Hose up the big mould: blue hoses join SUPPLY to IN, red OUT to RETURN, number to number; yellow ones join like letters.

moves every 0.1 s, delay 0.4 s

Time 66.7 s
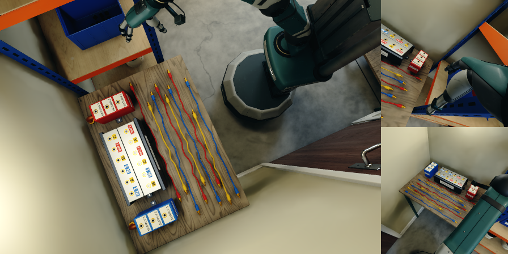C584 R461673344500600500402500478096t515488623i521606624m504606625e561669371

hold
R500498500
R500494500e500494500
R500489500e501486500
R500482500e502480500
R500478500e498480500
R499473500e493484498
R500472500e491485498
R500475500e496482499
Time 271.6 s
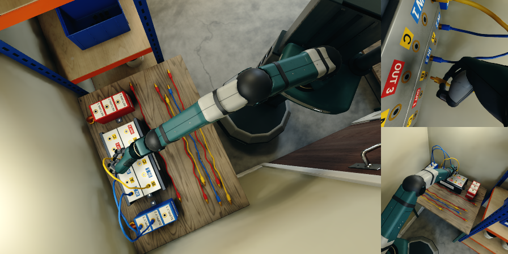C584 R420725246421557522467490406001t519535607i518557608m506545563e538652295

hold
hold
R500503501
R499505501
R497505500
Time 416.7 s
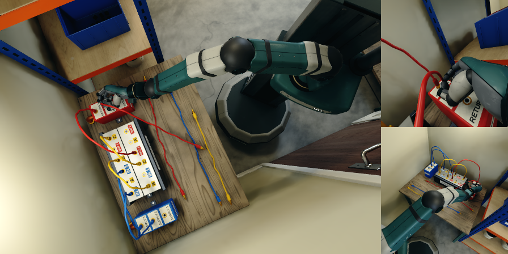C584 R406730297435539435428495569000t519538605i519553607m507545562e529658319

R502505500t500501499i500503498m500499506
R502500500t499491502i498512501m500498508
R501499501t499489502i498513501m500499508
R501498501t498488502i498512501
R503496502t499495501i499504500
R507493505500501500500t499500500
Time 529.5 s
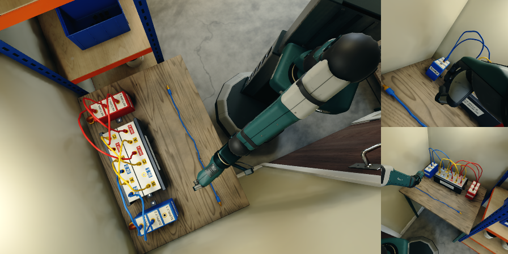C584 R509723225486595471422472445011t517528606i517566608m506543574e578615298

R509536490496503494500
R505530495
R502521498
R500510500
hold
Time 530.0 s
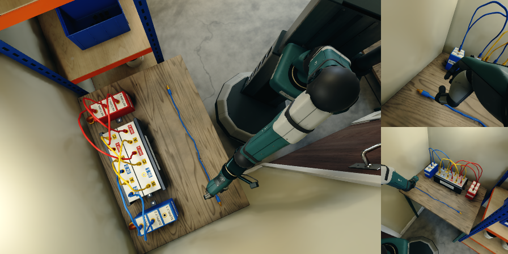C584 R523742210507589455410486459011t517528606i517566608m506543574e573625284

hold
hold
R502505495500499500500
R503511489
R504516485500498499500
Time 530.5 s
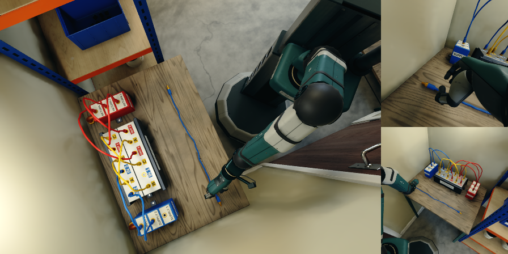C584 R525751209508588454409488460011t517528606i517566608m506543574e569631279

R503518486500498500500
R502518491
R500516496
R499512498
R499508499
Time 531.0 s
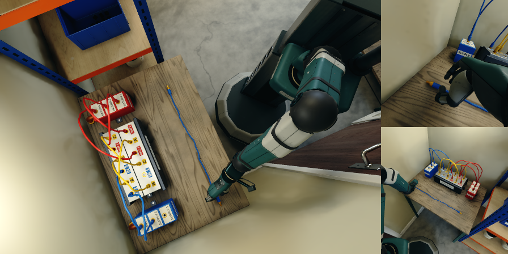C584 R526756205510588454410488458011t517528606i517566608m506543574e568634275

R500504500
hold
hold
R499504500t500504501i500495500
R499505500
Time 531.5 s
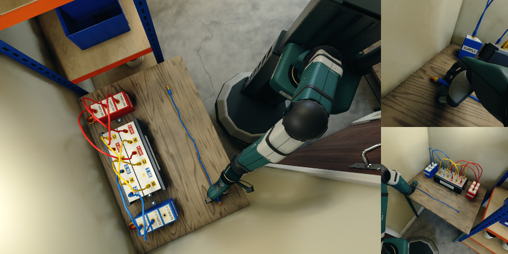C584 R526762203510588454411488457011t517528606i517566608m506543574e566640271

R499505500i501495500
Ri500495500
Rt499502501i501495500
Rt499498501i501495500
Rt499502499i501496498
R499504500500500500500t500513494i502488491m500500497
Rt501522488i504481485
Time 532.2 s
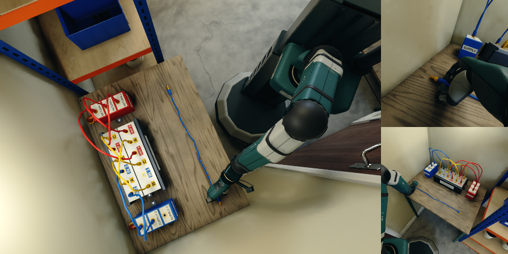C584 R526762203510588454410488457004t519532605i518560608m506543574e566641271

Rt502524486i505479483m500500497
Rt502525485i504476482m500500497
Rm500500497
Rm500500497
Rt502524484m500500497
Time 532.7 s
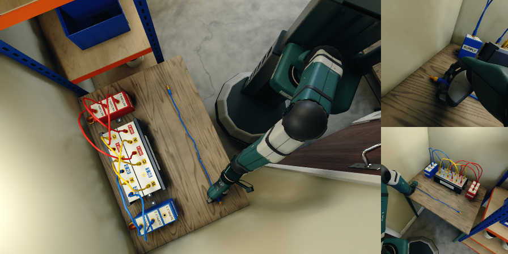C584 R526763203510588454410488457001t519534605i520557607m506543572e566641271

R500502499
R500497499m500500497
R499488500
R499472501501499502500t501523485i505477483m500500497
R499460502502497504500t501519488i505480486m500500497
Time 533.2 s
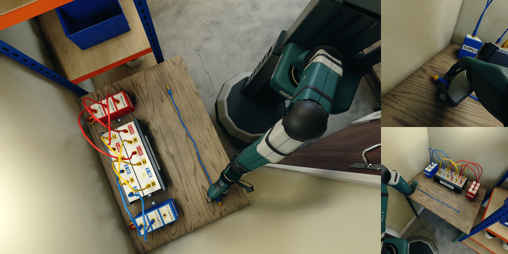C584 R526763203510588454410488457000t520535605i518557608m507544567e566641271

R499457505504494507500t501516491i504483489
R498459507507491511500t500512494i503487492m500501498
R498463508508489513500t500511494i503488493
R498466507508488513500m500502500
R499467507508488513500
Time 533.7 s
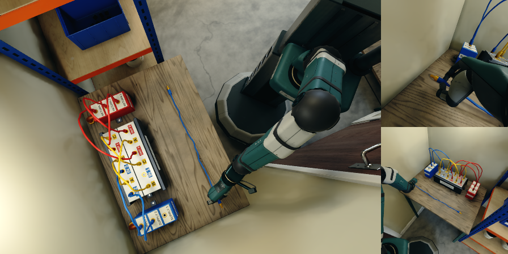C584 R526753203509589455412486455000t519535606i518557608m507544564e569634275

R498467508509489513500
R498467509509489513500
R498468508508489514500
R495470509508489514500
R491474511509490514500
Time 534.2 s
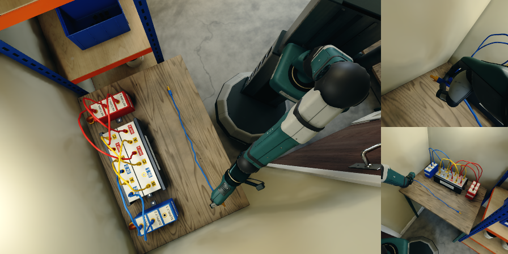C584 R524732208494595469428474435001t519535606i518557608m507546562e577621287

R485479515510491514500
R478485518510492514500
R469493522511494515500
R462500526511495515500
R457505528512496514500t501513493i503487492m500499500
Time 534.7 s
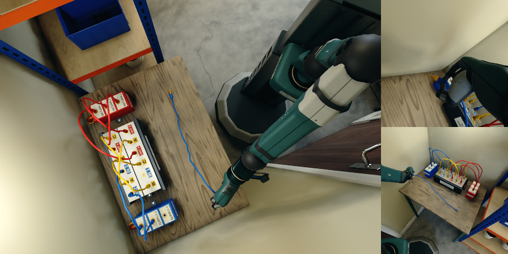C584 R520716214474595481450470419002t519535606i518557608m507546562e584613297

R455507529512497514500t501516491i503485490
R454508530512497514500t501518489i504482488
R453509530513497514500t502520487i505480486
R453509530514497513500t502523485i505478484
R453509529513497513500t503525482i506477481
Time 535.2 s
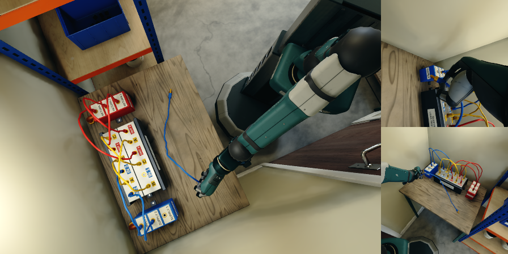C584 R502715226451587496465477409001t519535606i518557608m507545562e581613301

R451509522512498511500
R448509511510498509500
R448509495506499505500t503524483
R450508482503500502500
R457508478
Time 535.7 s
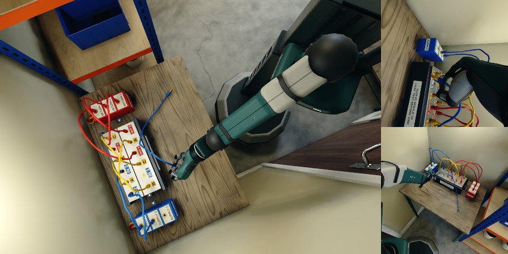C584 R479718240434574510474490404001t519535606i518557608m507545562e570618300

R465508480
R475509484499500501500
R484509488
R492506493t501523484i505478483
Rt501519487i505481486m500501499
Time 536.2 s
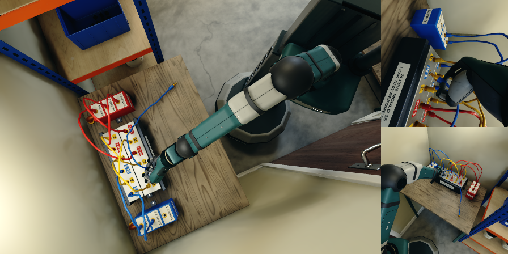C584 R451723236428567517476498403000t520535606i518557608m507545562e555631294

Rt500517490i504482488m500501498
Rt500513493i503485492
Rt500512494i503486492m499500500
Rm500500501
hold
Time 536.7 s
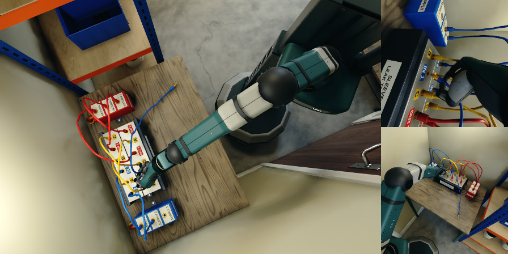C584 R445726232427567516476497403001t520535606i518557608m507545562e549639291

hold
R500503499502499498500
R499506498506498495500
R499506498506498495500
R499503499
R500501500
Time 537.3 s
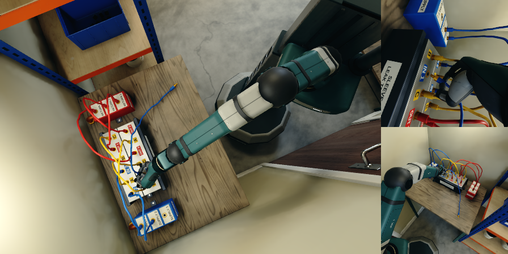C584 R445726232427567516476497403001t520534606i518556608m507546562e549639291

Rt500516491i503484490m500499501
Rt500519489i504482487
Rt501521487i505479485
Rt502524485i505477483
R499501501t503526483i506476481
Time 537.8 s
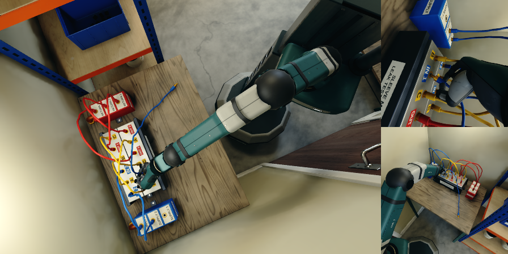C584 R445728231430569519478504403002t520534606i518556608m507546562e548641290

Rt502527482i506475480
hold
R499500501
hold
hold
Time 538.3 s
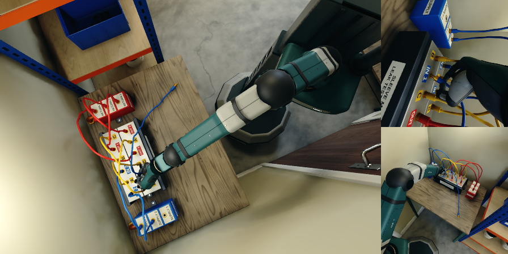C584 R445728231430569519478504403001t519535606i518556608m507545562e548641290

hold
hold
hold
R499503500
R498505499
R496504499t503525482i506475480
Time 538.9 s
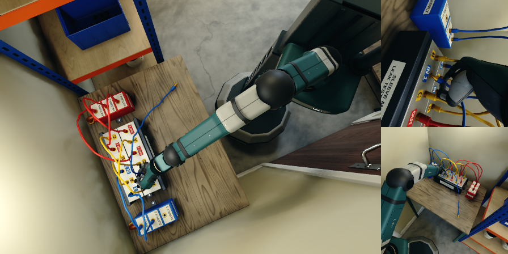C584 R445728231430569519478504403000t518535606i518557609m507545562e548641290

R495504498
R494504498t503527481i506474479
R494503498t503525482i506475480
R495502498t503526482
Rt503527481i506474479
R498503500
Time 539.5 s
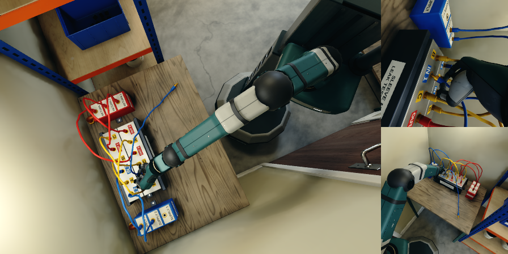C584 R444729231430569519478504403000t519535606i518556609m507545562e547643289

R501503501
R503503501
R505504501501499500500
R506504502
R508505502
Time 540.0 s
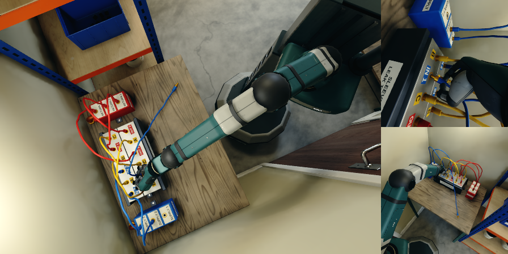C584 R443730230430569519478504402000t517535606i519556609m507545562e547644289

R508506502
R509507501
R510508501501499499500t506527480i507473477
R511509501
hold
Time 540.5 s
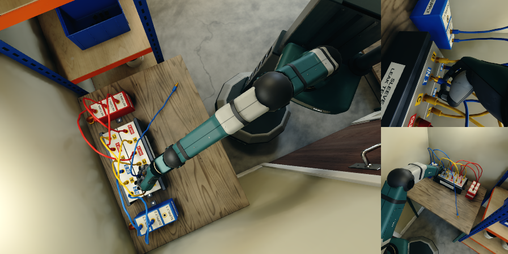C584 R445730230430569518479504402000t516536607i518557609m507545562e548642289

hold
hold
hold
hold
hold
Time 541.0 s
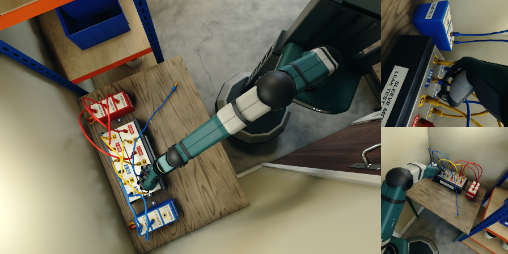C584 R447730230430569517479503402000t515536606i518558610m507545562e549641289

R507507500
R507508500
R509509501
R510509502
hold
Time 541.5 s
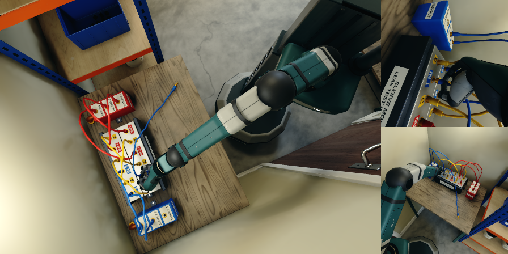C584 R447730230430569517479503402000t515536606i518558610m507545562e549641289

R506508501
hold
hold
hold
hold
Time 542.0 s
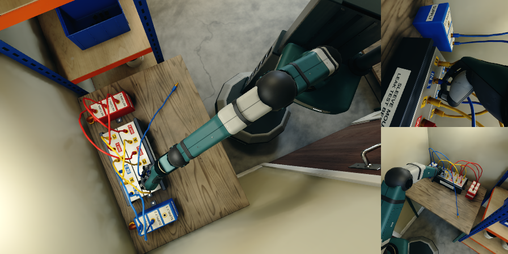C584 R448731230430570517479503402000t516536606i518558610m507545562e549640289

R506507501t505523484i506474479m500500501
R506506501t503512493i503486489m500499505
Rt502498499i501501496m500501508
R505505501t501493501i499506497m500499510
R504503500t501492502i499506498
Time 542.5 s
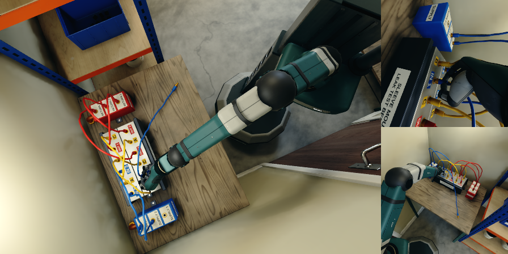C584 R448731230430570517478502402000t516536606i518558610m507545562e549640289

R502498499501499501500t501493502i499505500m499500503
R500494499500500501500t500498500i499504500m499500503
R498491498500500501500t500501499
R498489498500500501500i499503500
R499489498499500500500
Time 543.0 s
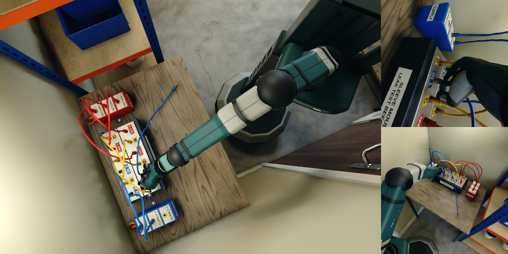C584 R448731231431570518478503402007t517531607i518562607m507544572e549640289

Rm500500501
R500497498m501500500
Rm500500499
Ri500500501m500500499
hold
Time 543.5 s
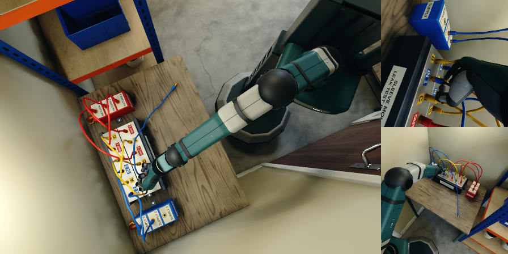C584 R447728231432571518477502403009t518530606i517565607m506544575e549640290

hold
R501498499t500504500i500495500
hold
R501498499i501495500
Rt500502500i501495500
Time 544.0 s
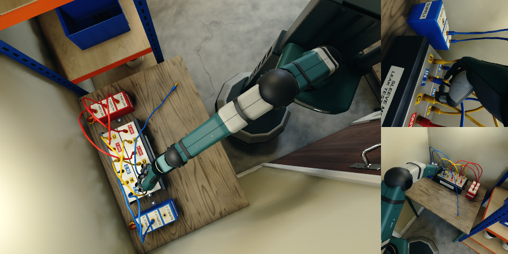C584 R447727230432571518477502403009t518530606i518565608m506543575e549640290

Ri501495500
Rt500502500i500495500
Rt500503500i500495500
Rt500503500i501495500
Rt500503500i501495499
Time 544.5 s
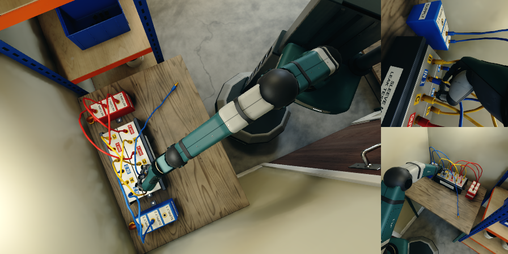C584 R447727230432571518477502403002t518534606i519558608m506543574e550639290

Rt500504499i500499499
Rt500505497i501493496m500500499
Rt502517489i504483487m500500497
Rt504526480i506474478
Rt505529476i507473474m500500497
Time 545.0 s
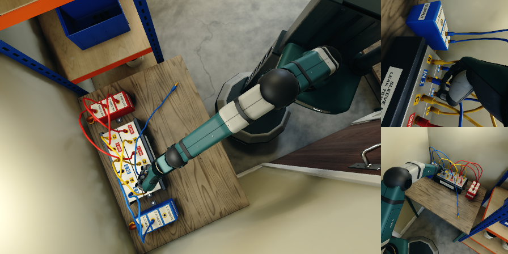C584 R447726230432571518477502403000t518535607i519554609m506543574e550639290

Rm500500497
Rt505529477i507473475
Rt503520485i505481484m500499500
Rt501506496i501497495m500500502
Rt500497499i499506498m500500505
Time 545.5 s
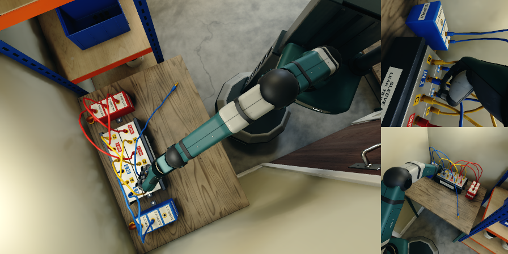C584 R447726230432571517477502403000t517536607i519553609m506543571e550639290

Rt500496500i499508499m500501503
Rt500495501i499507500m500500502
R500500500i499506500m500500501
Rt500499500
hold
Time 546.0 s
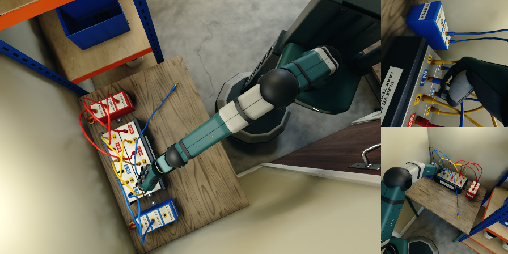C584 R447727230432571518477502403000t517537606i519556607m506543573e550639290

R499500500500500501500
Ri500500501
R499500501
Ri500499501
Ri500499500
